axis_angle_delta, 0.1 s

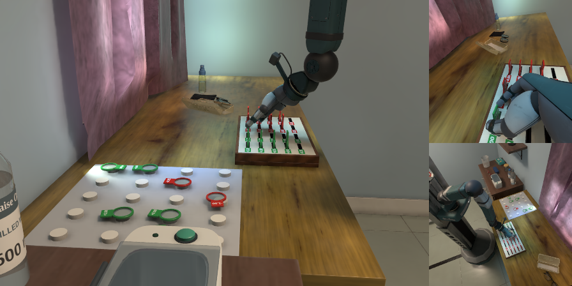R 587 -41 61, 52 51 -68, 46 -85 -28, 18, tips 15 24 125, 15 69 125, 6 43 74. Base. Camera 85 833 354, 54 -77 -33, -82 -58 0

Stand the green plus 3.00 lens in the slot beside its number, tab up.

position: -0.3 0.5 0.4; rotation: -0.08 0.00 1.00 0.2; gripper: 1.8; thumb: 0.0 0.0 0.0; index: 0.0 0.0 0.0; middle: 0.0 0.0 0.0
